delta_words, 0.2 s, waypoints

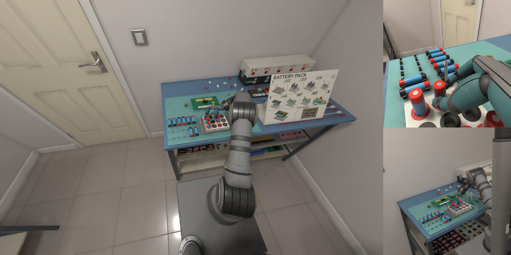R 100 583 506, -43 69 -59, -82 -2 57, 8, tips 13 24 105, 13 54 106, 5 37 55. Base. Camera 651, 0 80 61, 100 0 0

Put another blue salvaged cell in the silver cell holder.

R left 11 up 39 near 9 tipaway 13 ccw 6 tipright 4 open 4t500497500i500503500m500499503 B500500501
